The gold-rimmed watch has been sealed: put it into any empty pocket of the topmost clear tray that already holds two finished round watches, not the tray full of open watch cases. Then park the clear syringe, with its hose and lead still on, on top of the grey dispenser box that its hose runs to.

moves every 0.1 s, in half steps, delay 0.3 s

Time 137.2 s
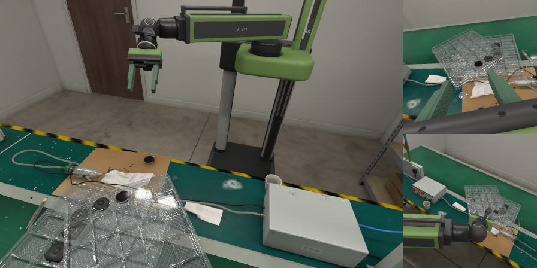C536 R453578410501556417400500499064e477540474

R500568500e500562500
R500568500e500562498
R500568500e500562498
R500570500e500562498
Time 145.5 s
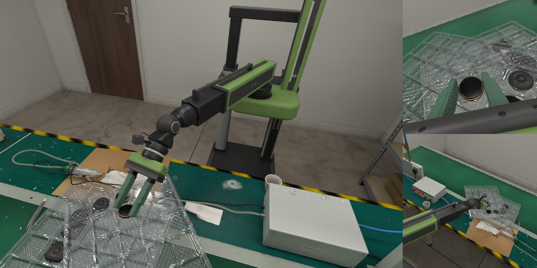C536 R453629332463556426411500545042e494592402

R498506500502500498505
R498504498
hold
hold
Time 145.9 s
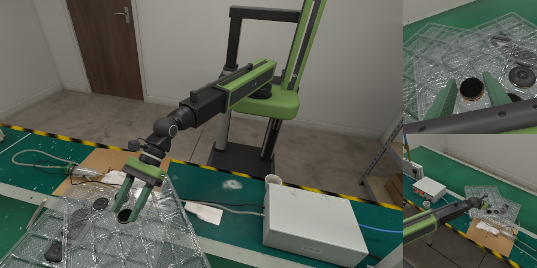C536 R452633331463561430411499546049e492592398

hold
R500500500
R500490500e498490500
R500474500e498472500
R500452500e500456502
R500436500e499444504
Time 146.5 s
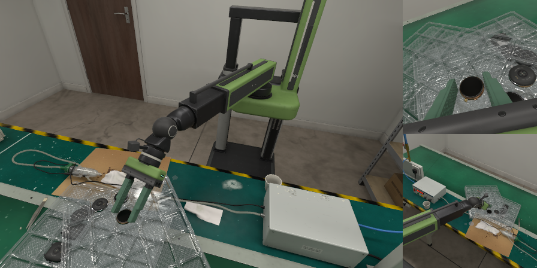C536 R452633331464561430411499546047e492592398

R500428500e501438504
R500430500e500438502
R500440500e496438497
R500458500502500498500e496454497
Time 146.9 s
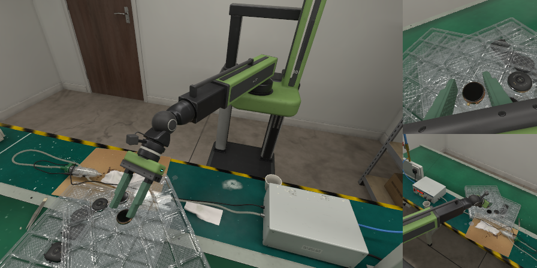C536 R452626331464561430411499546047e492587398

hold
hold
hold
hold
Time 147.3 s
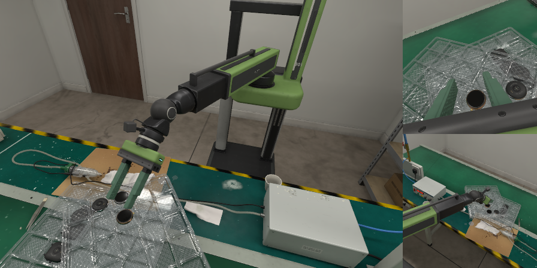C536 R452617331464561430411500546047e492577398

R492500500506492511500
R484500501513484525500
R470500506527470548500
R459498510538460565500
R452498515547452577500
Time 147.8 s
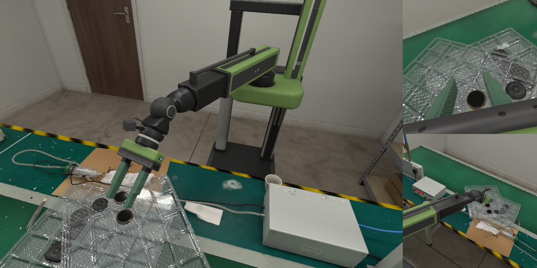C536 R452617331464561430411499545047e491576398

R448498516554448583503
R445498517558446585500
R445498519562444584500
R447498522567444583500
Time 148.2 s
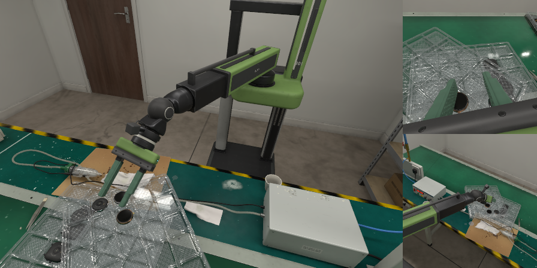C536 R446617332458561433409466525047e490576397

R448498524569444580500
R450498526572444578500
R450498526575444575500
R449500528577446573503
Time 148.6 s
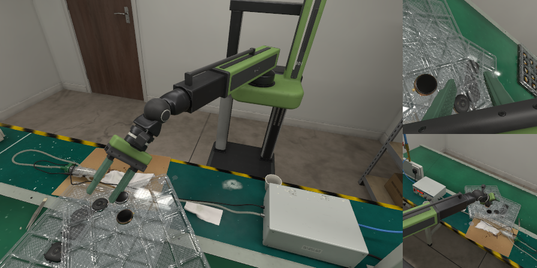C536 R438617335449561439433428483050e488576396

R451498529580446569500
R453500531582446568500
R455498532585446564500
R454500533588446561500
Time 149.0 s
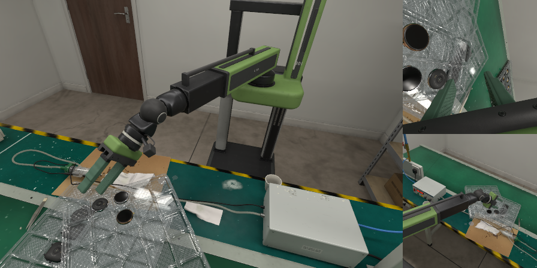C536 R430617339441561446477424439053e485576395

R456498534590446557500
R456498536593446556503
R458498536593446552500
R460498537596446548500
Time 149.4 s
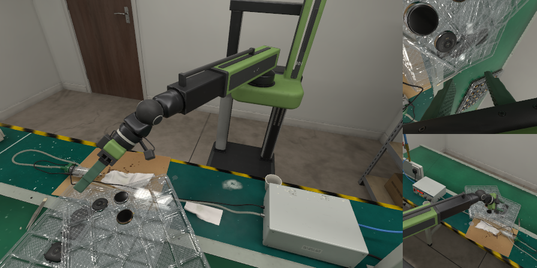C536 R423616344434561455522458412053e483576393

R461498539597448544500
R463498541600448541500
R465498542601448537500
R466498544603448534500
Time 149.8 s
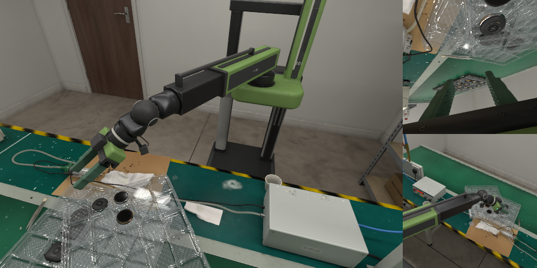C536 R416616350428560465552514416056e480576392

R466498544604448530500
R468498546605450526500
R470498547606450522500
R472498547607450516500
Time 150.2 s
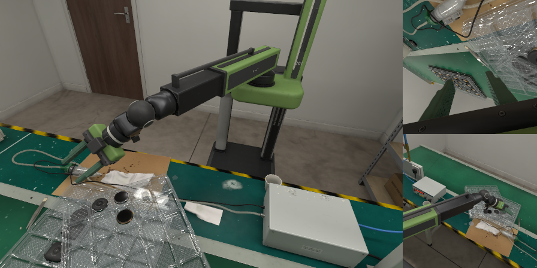C536 R411616356423560477563563454056e478576391

R474498548608450512500
R476498548609450508500
R480498549609450504500
R481498551608450500500
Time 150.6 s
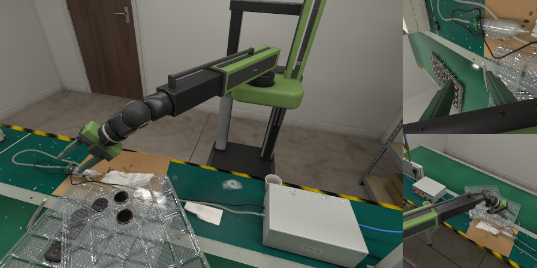C536 R406616363420560489558580513056e476576390

R484498550607452495500
R486498548602456492500
R490498541590460490500
R493498533571470490500
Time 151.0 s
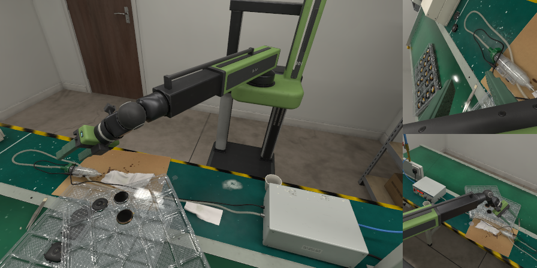C536 R403616371420559502544557569056e473576388

R495498524551478492500
hold
R499500506515494497500
hold
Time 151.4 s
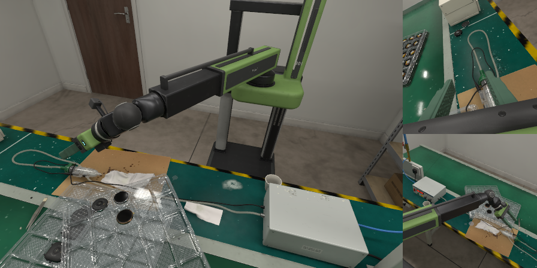C536 R401615378421559514527513595056e470576387

hold
hold
hold
R500504500
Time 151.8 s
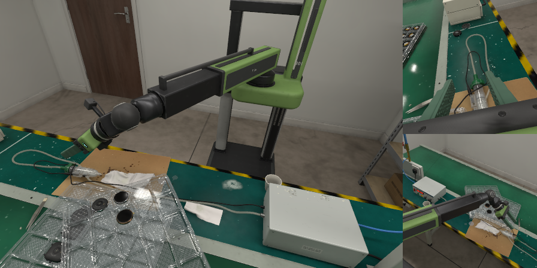C536 R400615379421559518522500598056e470576386

R500516500e500518500
R500536500e500534502
R500556500e498550502
R500570500e496560501
R500574500e496562501
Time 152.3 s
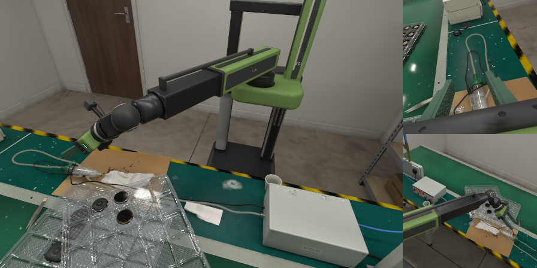C536 R400616379421559518522500598056e470576386

R500572500e498562502
R500560500e502562500
R500542500e504548499
hold
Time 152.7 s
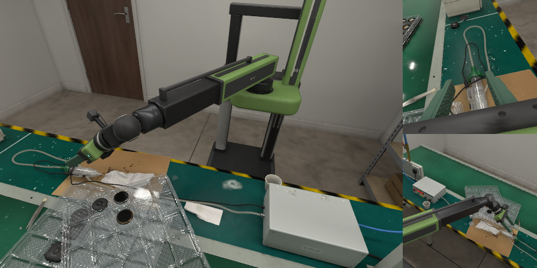C536 R400626379422560517522500598056e469585386

hold
hold
hold
R496512501497498493500
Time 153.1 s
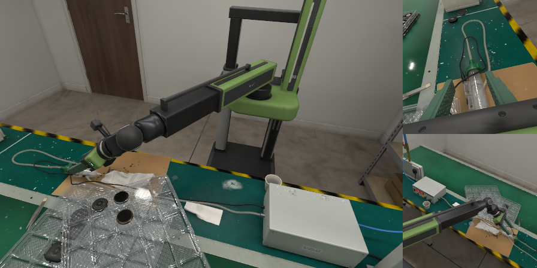C536 R400633379421559518522500598056e470593386

R491526504495498487500
R478546510493498476500
R467558510492498468500
R465556511492498468500
R470546506493498472500
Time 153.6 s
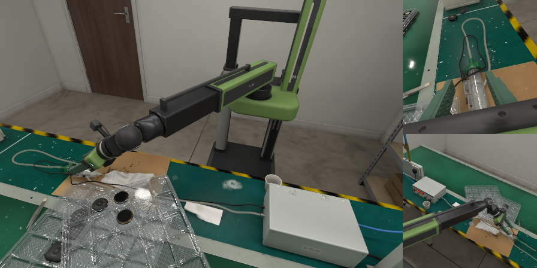C536 R400634379422561517521500598056e468593387

R480532506496500481500
R487520503499500487500
hold
hold
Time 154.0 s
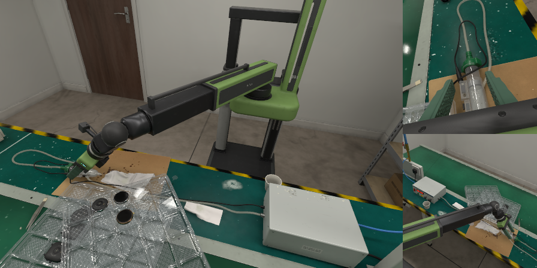C536 R395642381433573513520501598056e458593390

hold
hold
R500500500500500500477
hold
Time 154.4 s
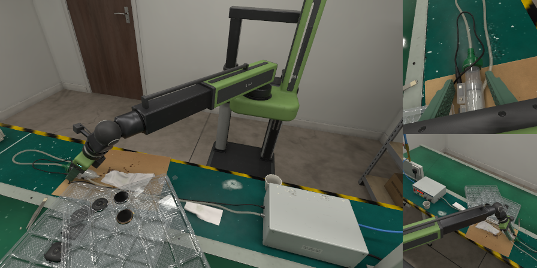C536 R393645381437576513520500598056e454593390

hold
hold
hold
hold
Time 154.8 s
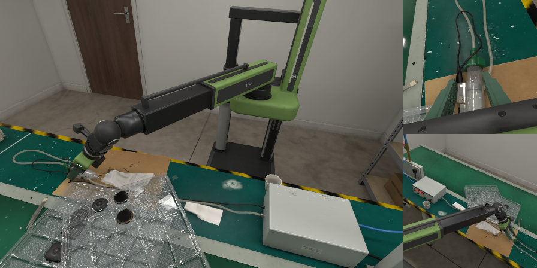C536 R393645381437576513520500598045e454593390

R500496500
R500484500e498482500
R500464500e500466500
R500444500e502450498
R500430500e504440499
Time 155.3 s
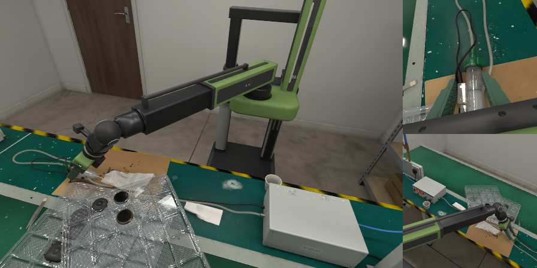C536 R393644381437576513520500598044e454593390

R500424500e507438497
R500426500e504438499
R500434500e500438500
R500448500e492442500
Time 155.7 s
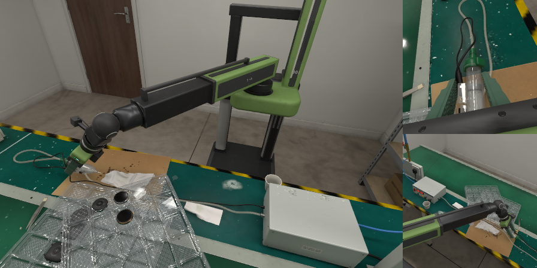C536 R393637381436576513520500598044e454587390

R500466500e492460500
hold
hold
hold
